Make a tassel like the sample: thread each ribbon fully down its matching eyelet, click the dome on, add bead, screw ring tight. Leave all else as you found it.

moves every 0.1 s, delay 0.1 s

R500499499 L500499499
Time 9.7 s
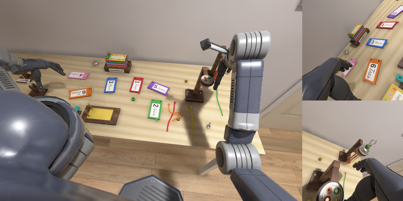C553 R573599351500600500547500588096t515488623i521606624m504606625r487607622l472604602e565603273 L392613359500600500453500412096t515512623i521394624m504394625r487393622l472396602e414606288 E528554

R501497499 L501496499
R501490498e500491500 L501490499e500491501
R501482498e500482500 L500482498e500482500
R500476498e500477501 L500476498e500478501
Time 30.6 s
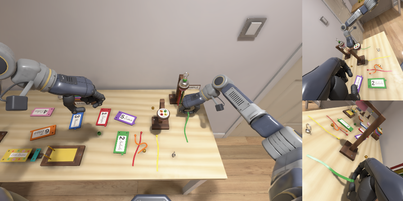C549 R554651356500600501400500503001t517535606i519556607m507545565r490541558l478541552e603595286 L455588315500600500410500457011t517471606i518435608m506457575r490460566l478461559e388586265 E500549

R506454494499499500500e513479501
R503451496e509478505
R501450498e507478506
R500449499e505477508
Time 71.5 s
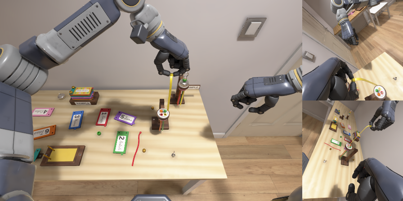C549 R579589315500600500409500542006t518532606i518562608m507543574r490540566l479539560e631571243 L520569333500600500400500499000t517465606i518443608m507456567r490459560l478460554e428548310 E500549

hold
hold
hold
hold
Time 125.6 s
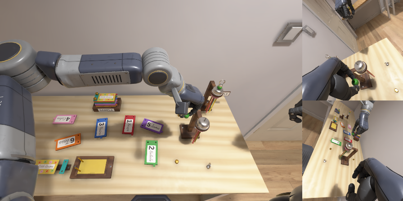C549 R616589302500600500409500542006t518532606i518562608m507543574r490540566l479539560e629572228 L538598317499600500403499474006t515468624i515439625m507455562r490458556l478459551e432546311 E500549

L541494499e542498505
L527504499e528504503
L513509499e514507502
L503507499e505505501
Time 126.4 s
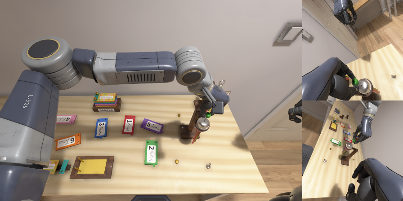C549 R616589302500600500409500542006t518532606i518562608m507543574r490540566l479539560e629572228 L554598317500600500403500474006t515468624i515439625m507455562r490458556l478459551e450545313 E500549

L498502498
L497505498
L497507499
L498507499
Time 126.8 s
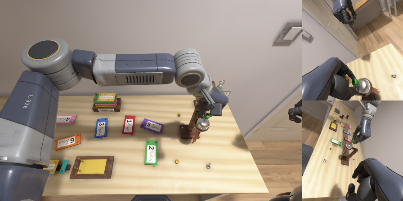C549 R616589302500600500409500542006t518532606i518562608m507543574r490540566l479539560e629572228 L553600317500600500403500474006t515468624i515439625m507455562r490458556l478459551e449546313 E500549

L499507498
L499508498
L499509499
L499508499
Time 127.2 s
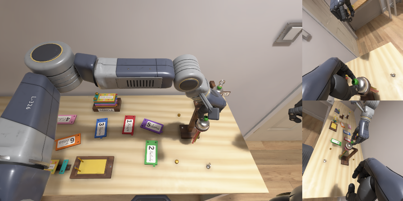C549 R616589302500600500409500542006t518532606i518562608m507543574r490540566l479539560e629572228 L553603317500600500403500474006t515468624i515439625m507455562r490458556l478459551e449548314 E500549

L499505499
hold
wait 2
Lt501496499i500504499
Lt499500500i500501500
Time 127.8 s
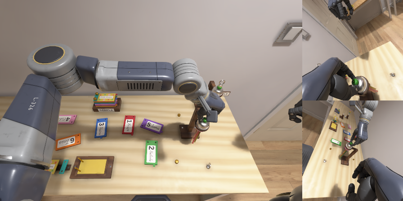C549 R616589302500600500409500542006t518532606i518562608m507543574r490540566l479539560e629572228 L553606317500600500403500474006t515468624i515439625m507455562r490458556l478459551e449549314 E500549

Lt500502500i500499500
Lt500503500i500497500
Lt501503500i500496500
Lt501504500i500495500m500500502r500501502l500501501
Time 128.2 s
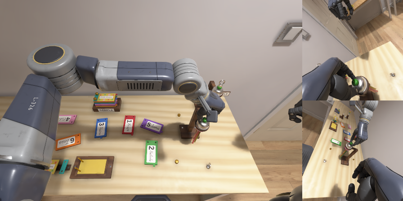C549 R616589302500600500409500542006t518532606i518562608m507543574r490540566l479539560e629572228 L553605317500600500403500474009t514471625i515438625m507455562r490458556l478459551e449549314 E500549

Lt500503500m500501507r500503503l501503503
Li500497500m500502508r500501506l501502505
Lm499501507r500501504l500501503
Lm499501504r500500503l500500502
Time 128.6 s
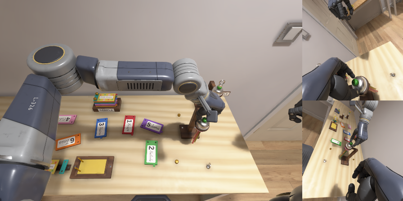C549 R616589302500600500409500542006t518532606i518562608m507543574r490540566l479539560e629572228 L553605317500600500403500474015t515474625i515432625m507457568r490460560l479461554e449549314 E500549

Lm500500502r500500502l500500502
Lm500500502r500500502
Lm500499502r500500502l501500502
Lr500500502l501500502
Lr500500502
L499495499l500500501
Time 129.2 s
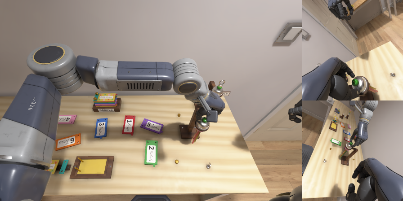C549 R616589302500600500409500542006t518532606i518562608m507543574r490540566l479539560e629572228 L553605317500600500403500474016t515475625i515431626m506457574r490460565l479461558e449549314 E500549

L499487499e500492499
L499481499e500488498
L499479499
R499499499 L499484499
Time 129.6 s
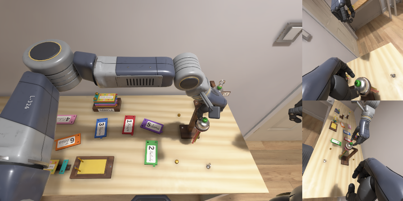C549 R616589302500600500409500542006t518532606i518562608m507543574r490540566l479539560e629572228 L553600317500600500404500474016t515475625i515431626m506457574r490460566l479461559e449546313 E500549

L499493499
L499498499
hold
hold
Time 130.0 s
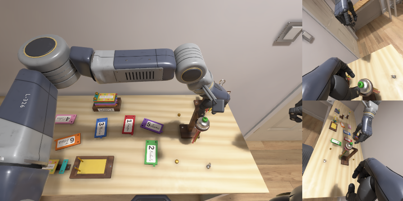C549 R616588302500600499409500542006t518532606i518562608m507543574r490540566l479539560e629572228 L553596317500600500403500474016t515475625i515431626m506457574r490460566l479461559e449544313 E500549

Lt500501500i499499500
Lt500509502i499489502
Lt500522501i499476501
Lt500531499i500469498
Lt501528497i501476496
Li501487497
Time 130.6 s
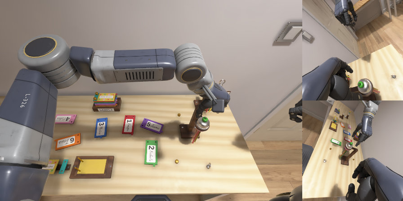C549 R616588302500600500409500542006t518532606i518562608m507543574r490540566l479539560e629572228 L553596317500600500403500474048t515495626i514407627m506457574r490460566l479461559e449544313 E500549

Lt500507498
hold
hold
hold
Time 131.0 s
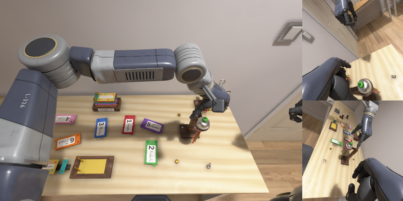C549 R616588302500600500409500542006t518532606i518562608m507543574r490540566l479539560e629572228 L553596317500600500403500474072t515512623i515394624m506457574r490460566l479461559e449544313 E500549

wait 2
Rt500499501i500501502
Rt500492509i498509510
Rt500477517i497526517
Rt501464516i498534513
Rt500465507i500528504
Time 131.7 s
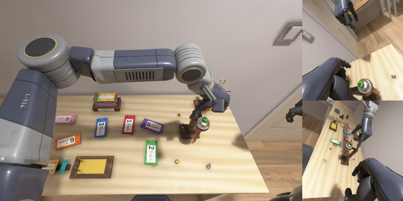C549 R616588302500600500409500542031t518516621i515582624m507543574r490540566l479539560e629572228 L553596317500600500403500474072t515512623i515394624m506457574r490460566l479461559e449544313 E500549

Rt497479499i500517498
Ri500507498
Ri500503499
hold
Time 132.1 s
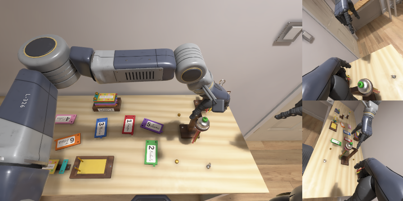C549 R616588302500600500409500542071t515489623i515605624m507543574r490540566l479539560e629572228 L553596317500600500403500474072t515512623i515394624m506457574r490460566l479461559e449544313 E500549

hold
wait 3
B497496500
B491485500
B483472500
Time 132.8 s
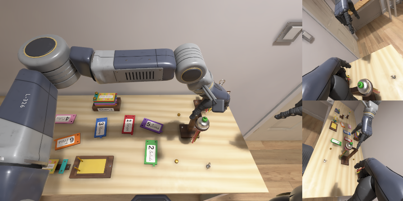C549 R616588302500600499409501542071t515488623i515606623m507543574r490540566l479539560e630571228 L554596317500600500403500474072t515512623i515394624m506457574r490460566l479461559e450544313 E500549

R504501496501500501500 B476462499
B472455498
R503500497 B471452499
B471454499
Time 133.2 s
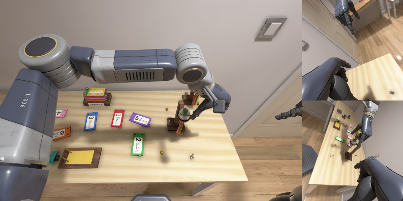C549 R616589302500600500409500542071t515488623i515606623m507543574r490540566l479539560e626572229 L553596317500600500403500474072t515512623i515394624m506457574r490460566l479461559e447544315 E500549

B474459499
B480468499
B488480500
B495492500
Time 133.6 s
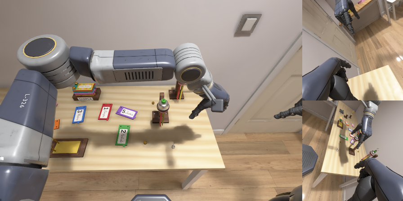C549 R615589303499600500409499542071t515488623i515606623m507543574r490540566l479539560e627572230 L552596318499600500403499474072t515512623i515394624m506457574r490460566l479461559e446544315 E500549

hold
hold
hold
hold
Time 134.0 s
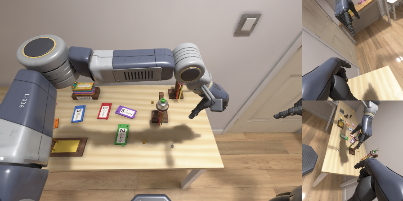C549 R616588302500600500409500542071t515488623i515606623m507543574r490540566l479539560e630572228 L553596317500600500404500474072t515512623i515394624m506457574r490460566l479461559e449544313 E500549

hold
hold
hold
hold
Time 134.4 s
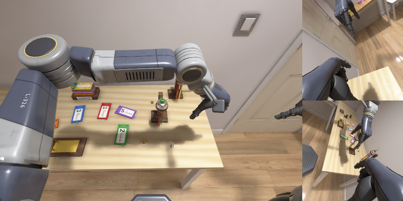C549 R616589302500600500409500542071t515488623i515606623m507543574r490540566l479539560e629572228 L553596317500600500403500474072t515512623i515394624m506457574r490460566l479461559e449544313 E500549

R499499499
hold
hold
hold
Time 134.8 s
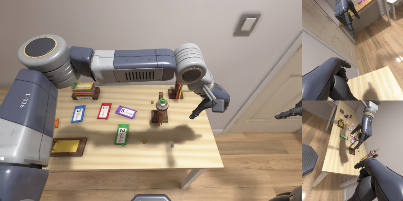C549 R616589302500600500409500542071t515488623i515606623m507543574r490540566l479539560e629572228 L553596317500600500403500474072t515512623i515394624m506457574r490460566l479461559e449544313 E500549

hold
R498499499 L499499499
hold
hold
hold
